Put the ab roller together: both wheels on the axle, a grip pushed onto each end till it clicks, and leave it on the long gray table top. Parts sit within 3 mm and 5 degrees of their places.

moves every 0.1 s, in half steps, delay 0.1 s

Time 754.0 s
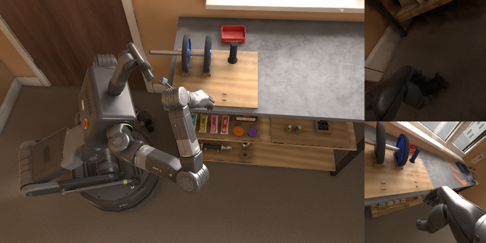C561 R497766413500600500579500561052t515513624i521580625m504580625r487581622l472583609e490773345 L405986520490598485421483441030t515478625i521432625m504433626r487433622l472433609e364864497

Lt500498500i500499500m500501500r500501500l500502500
Lt500489498i500502499m500503499r500502499
Lt501480495i500506498m500505498
L499496502t502473492i500513496m500508497r501504499
L499490502t502471491i499515496m500509497r501504499
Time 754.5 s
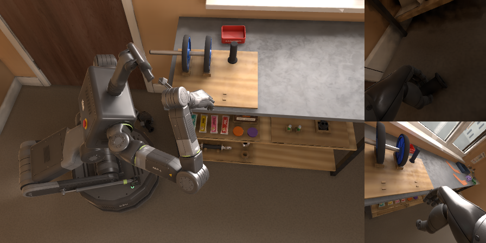C561 R497766413500600500579500561052t515513624i521580625m504580625r487581622l472583609e490773345 L405986520489598485421483441028t516476624i521433625m504433625r487434622l472436609e363864497

L501476503t502471491i499516496m501510497
L501460503t501471490i499516495r500504499l501501500
L497444501499500502500e436462576
L492430497496500502500e436450595
L489418495494500506500e442442601
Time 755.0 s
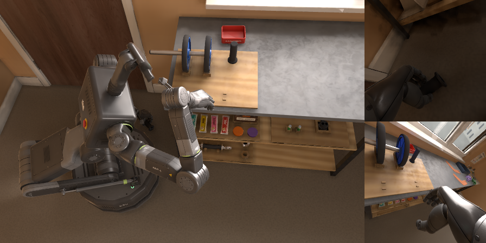C561 R497766413500600500579500561052t515513624i521580625m504580625r487581622l472583609e490773345 L405977521489598485421482441027t517475624i520433625m504434625r487434622l473437609e351857511

L486410496493500507500e451438594
L489408498493502507500e462438584
L491410499493502507500e470438575
L492424497494502506500e479448560
L494444499495500504500e488462542
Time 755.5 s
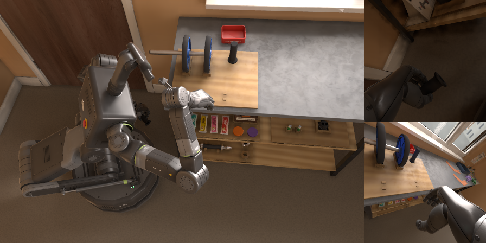C561 R497766413500600500579500561052t515513624i521580625m504580625r487581622l472583609e490773345 L402956520483597481422475442027t517475624i520433625m504434625r487434622l473437609e342842530

L497466501e495476527
Lt499472490i500516495r501504499e499490513
hold
L500498500
hold
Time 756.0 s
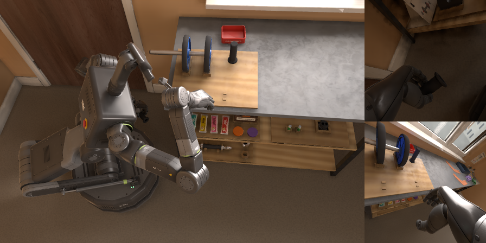C561 R497766413500600500579501561052t515513624i521580625m504580625r487581622l472583609e490773345 L401950519482596479423473443027t516475624i521433625m504434625r488434622l473437609e341839534

L500496500
R497488498e496492500 L503490502e495496490
R494474499501500498500e489478498 L506476501501500498500e489488476
R490456496e483462494 L506462501e485476467
R490446496e478452493 L506452501501500498500e485466467
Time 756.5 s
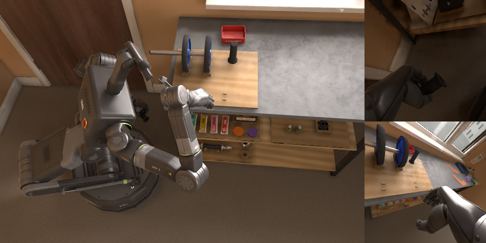C561 R496761413500600500579500561052t515513624i521580625m504580625r487581622l472583609e488769345 L403946520482596479422474443027t516475624i521433625m505434625r488434622l473437609e339836530

R495440497501500498500e477444495 L504442500e484458469
R498442499e477444495 L502442501e485456474
R500448500e476446492 L500446500e488458478
R500452500e476450492 L498452499500500500500e491460480
R498458499e478454491 L498458499e494462482
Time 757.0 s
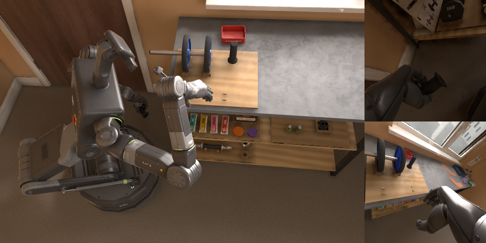C561 R495747413501600500579499561052t515513624i521580625m504580625r487581622l472583609e482755343 L403933520483596479422474443027t516475624i521433625m505434625r488434622l473437609e335826524

R498456499e476452492 L500456500e496462483
R498456499e476452492 L500456500e496460483
R500452500e476448492 L500452500e495458485
R499456502e478450493 L498454499e495460485
R500458500e478452493 L497456498e495460485
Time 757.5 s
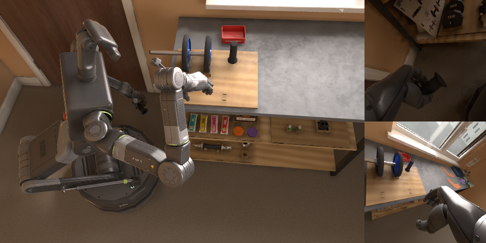C561 R495736413501600500579499561052t515513624i521580625m504580625r487581622l472583609e476743341 L403922520483596479422474443027t516475624i521433625m505434625r488434622l473437609e334816520

R500458500e478452493 L497458501e496460483
R500458500e478452493 L496458500e496460483
R501460498e480452495 L496456500e494460482
R503458499499500502500e482452496 L496454500e494460482
R503462499e482452496 L496458500499500502500e497462479
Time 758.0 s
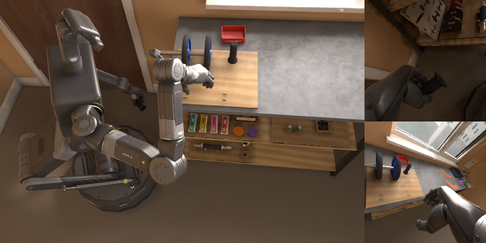C561 R496726413500600500579500561052t515513624i521580625m504580625r487581622l472583609e471730340 L403911520483596479422474443027t516475624i521433625m505434625r488434622l473437609e333806516

R503474502e481460493 L495470497e503468476
R503488502e485476493 L495484497501500503500e504480479
R502498501500500500500 L497494498e502494485
Le498502492
hold
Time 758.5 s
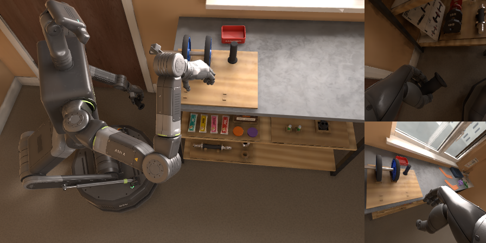C561 R497724413500600500579501561052t515513624i521580625m504580625r487581622l472583609e468725339 L401908519481596479423473443027t516475624i521433625m505434625r488434622l473437609e333802512

Lt498472490
R498494499
hold
B500497503
B501491508
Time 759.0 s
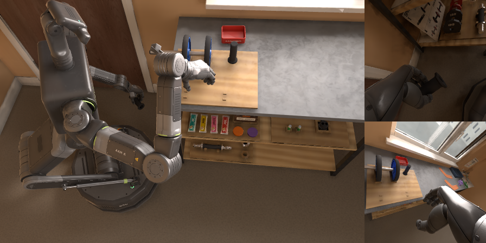C561 R497723413500600500579500562052t515513624i521580625m504580625r487581622l472583609e469725339 L401908519482596479423473442027t515475624i521433625m505434626r488434622l473437609e333802511

B503484515
B504477522
B505470529
B506464535
B507459541
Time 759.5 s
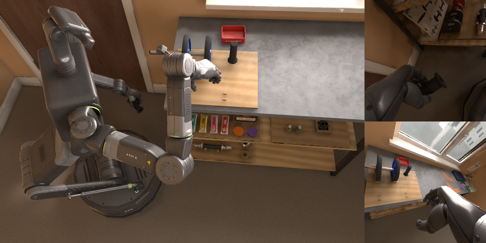C561 R504723413500600500573500569052t515513624i521580625m504580625r487581622l472583609e483725336 L399908510484596477428473436027t515475624i521433625m505434626r488434622l473437609e332802495

B508454546
B509448552
Lt500471490m500510496 B511443556
B512440559
B512437562
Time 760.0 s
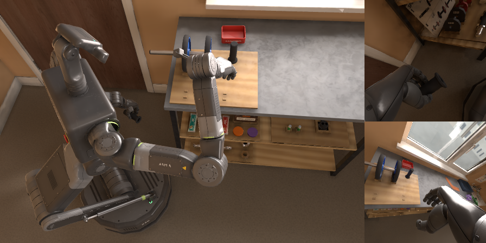C561 R518723414500600500558500581052t515513624i521580625m504580625r487581622l472583609e512725335 L396907489488596475442473423027t515475624i521433625m504434625r488434622l473437609e333802462

B513432566
B514431567
B514430569
B515428571
B514429570
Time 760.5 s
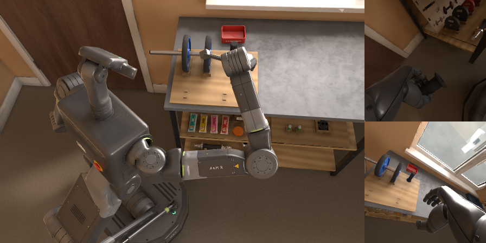C561 R536723420500600500536500593052t515513624i521580625m504580625r487581622l472583609e551725343 L400907462495596473464473411027t515475624i521433625m504434625r488434622l473437609e346802420

B515428571
B514431569
B514432567
B513435564
B512437562
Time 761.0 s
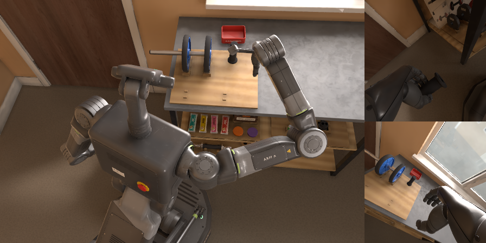C561 R553723431500600500510500599052t515513624i521580625m504580625r487581622l472583609e586725360 L410907436502596472488473405027t515475624i521433625m504434625r488434622l473437609e368802381

B511441558
B510445554
Lt501471490 B509451549
B508455544
B507461538
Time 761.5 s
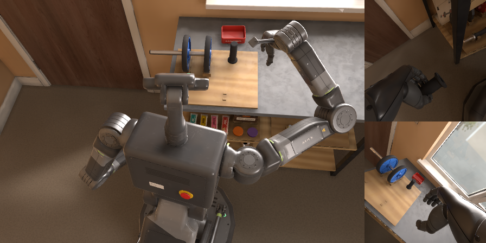C561 R563723442500600500491500600052t515513624i521580625m504580625r487581622l472583609e610725379 L422907419508596473507473404027t515475624i521433625m504434625r488434622l473437609e392802357

B506467532
B504473527
B503480520
B502487512
B501493506
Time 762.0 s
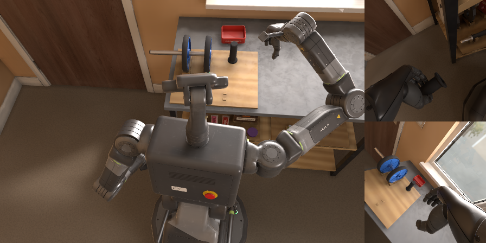C561 R567723448500600500482500598052t515513624i521580625m504580625r487581622l472583609e619725389 L428907412510596474516473405027t515475624i521433625m504434625r488434622l473437609e404802348

hold
hold
hold
hold
hold
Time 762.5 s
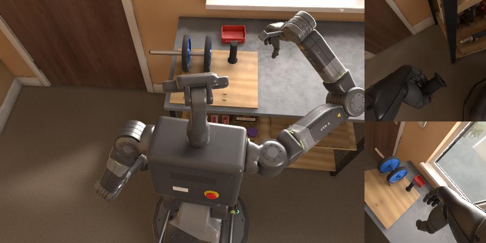C561 R567723448500600500481500598052t515513624i521580625m504580625r487581622l472583609e620725389 L428908412510596474516473405027t515475624i521433625m504434625r488434622l473437609e404802347

R495506512e500494500 L495490512
R486516527e498490502 L488478527502502500500
R476532552500502500500 L478462552504504500500
R466542571 L470450570504506500500
R461554583500502500500 L463442581504508500500
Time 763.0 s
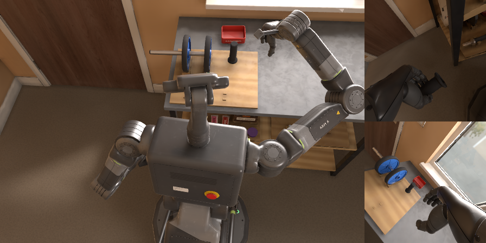C561 R563729457500600499482501598052t515513624i521580625m504580625r487581622l472583609e617725393 L425901420509597476514475404027t515475624i521433625m504434625r488434622l473437609e399800352

R458556589 L460436589506508501500
R456558591502502500500 L458434589506506502500
R456558591502504500500 L460434589506506501500
R458558589 L460436589506506501500
R458556589 L462434589506508500500
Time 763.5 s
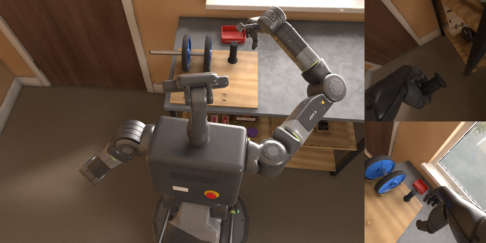C561 R552743480500600499484501599052t515513624i521580625m504580625r487581622l472583609e605730406 L415886443507598480508479402027t515475624i521433625m504434625r488434622l473437609e389793366

R458556589502502500500 L467428584506508500500
R459556587502504500500 L471422580506508500500
R465558577 L482414573506506500500
R473556562 L490408567506506502500
R483552541504502500500 L495400564506506502500
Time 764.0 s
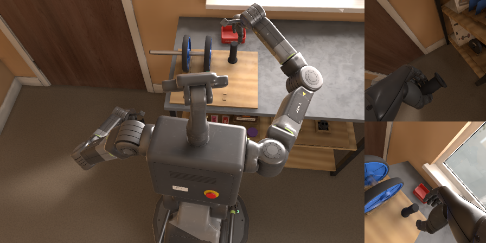C561 R542758500500600499486501599052t515513624i521580625m504580625r487581622l472583609e590734416 L409867463505599484502484401027t515475624i521433625m504434625r488434622l473437609e382785378

R492540521 L495398564506508500500
R500524506 L497400562504508500500
R502512500 L499400562506506500500
L497398562506506500500
L497400560506508500500
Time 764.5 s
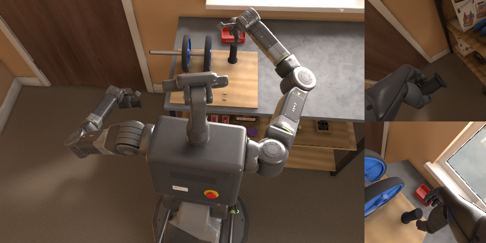C561 R541765503500600500487500599052t515513624i521580625m504580625r487581622l472583609e588737416 L407843479504599488496489401027t515475624i521433625m504434625r488434622l473437609e378777387

L499398560506508501500
L501398558506506501500
L503394554506506501500t502471490r500504499
L508394551506506502500
L510394549506508502500
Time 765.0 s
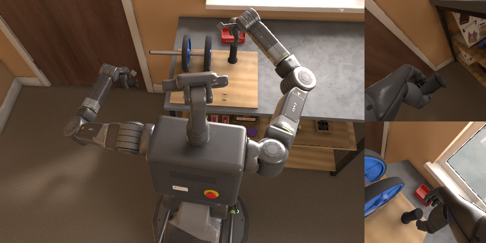C561 R541765503500600500487500599052t515513624i521580625m504580625r487581622l472583609e589737416 L408818493502600493490493401027t516475624i521433625m504434625r487434622l473437609e379771398

L512392549506508501500
L514394545506506500500
L519396540506506501500
L527400534506506502500
L536410527504506502500
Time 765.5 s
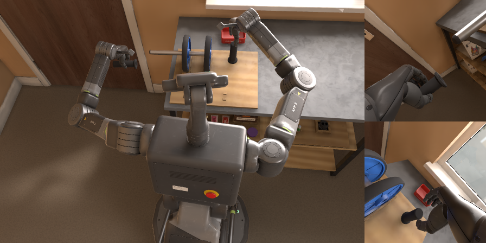C561 R541765503500600500487500599052t515513624i521580625m504580625r487581622l472583609e589737416 L411792505501600498485498401027t516475624i521433625m504434625r487434622l473437609e383765411

L546424520504506500500
L549440510504504500500
L550462502
L544478498
L537490495
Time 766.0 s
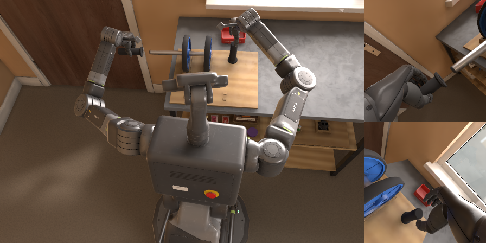C561 R541765503500600500487500599052t515513624i521580625m504580625r487581622l472583609e589737416 L423780508501600500482500402027t516475624i521433625m504434625r487434622l473437609e389763419

L524494496
hold
L506498497
hold
hold
hold
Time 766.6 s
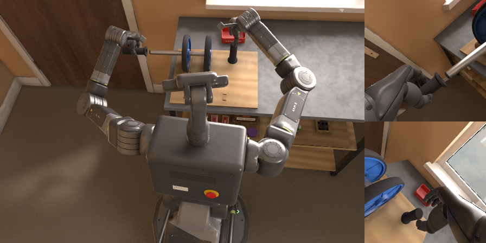C561 R541765503500600500487500599052t515513624i521580625m504580625r487581622l472583609e589737416 L426780508501600500482500402027t516475624i521433625m504434625r487434622l473437609e390764419

L500496498
hold
R502498496 L500494496
hold
hold
Lt500471490m500509497r500504499
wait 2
R502506496
R502518496
R502536496
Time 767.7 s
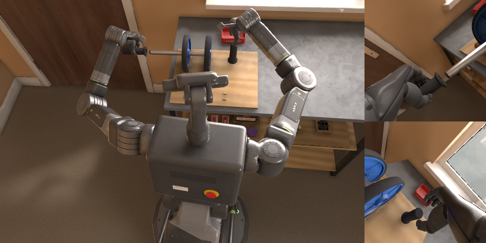C561 R541766503500600500486500599052t515513624i521580625m504580625r487581622l472583609e589738416 L426780507501600500482500402027t516475624i521433625m504434625r487434622l473437609e390764419

R502546496
R502552498
R502550498
R500542498
R500532496t500503500i500497500m500497500r500497500l500498500
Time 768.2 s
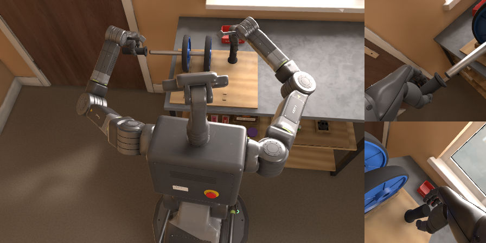C561 R541778503500600500487500599052t515513624i521580625m504580625r487581622l472583609e590744415 L426780507501600500482500402027t516475624i521433625m504434625r487434622l473437609e390764419

R502522496t500505500i500495500m500495500r500495500l500495500
R502514498t500505500m500495500r500495500
Rt500504500i500495500m500495500r500494500l500495500
R500502498t500504500i500495500m500495500r500494500l500495500
Rt500504500m500495500r500494500l500495500
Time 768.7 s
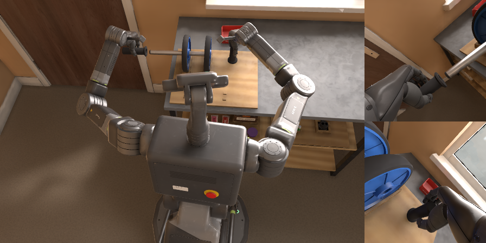C561 R541782503500600500487500599040t515519624i521574625m504574625r487574622l472577609e590746414 L426780507501600500482500402027t516475624i521433625m504434625r487434622l473437609e390764419

Rt500504500i500496500m500495500r500494500l500495500
Rt500504500i500496500m500495500r500494500l500495500
Rt500504500i500496500m500495500r500494500l500495500
Rt500504500i500496500m500495500r500494500l500495500
Rt500499500i500496500m500499500r500494500l500495500
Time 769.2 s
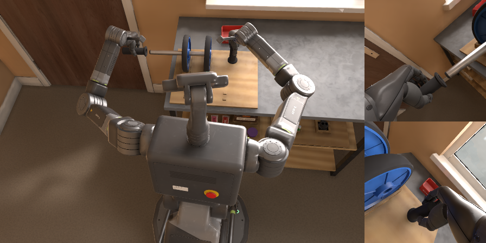C561 R541782503500600500487500599029t516523625i521568625m504567626r487565622l472569609e590746414 L426780507501600500482500402027t516475624i521433625m504434625r487434622l473437609e390764419

Rt500508498i500497499m500498499r500498500
Rt501517496i500494498m500496498 Lt499471490
Rt502524493i500491497m500494497
R502492496t502527491i500487496m500492497
R502484498t502523493
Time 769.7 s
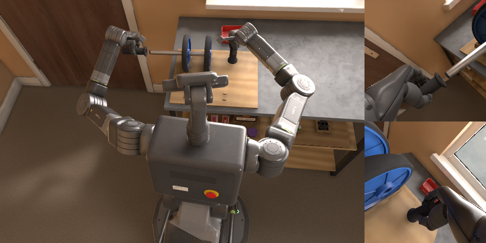C561 R541782503500600500487500599026t516527624i521567625m504568625r487562622l472565609e590746414 L426780507501600500482500402027t515475624i521433625m504434625r487434622l473437609e390764419

R502474498500500502500t501517495i499489497m501492497
R504466496498502506500
R508464495497504514500i499490497
R513470493494508522500
R517480491492512529500
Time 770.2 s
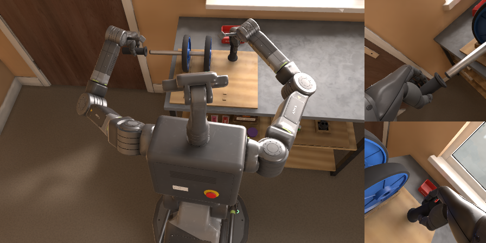C561 R542776502494600499488501599026t515526624i521567625m504568625r487562622l472565609e592743414 L426780507501600500482500402027t515475624i521433625m504434625r487434622l473437609e390764419

R519488490491514533500e517522487
R521492488491516537500
R521494488491516537500
R521492488491514537500
R519494488489514537500
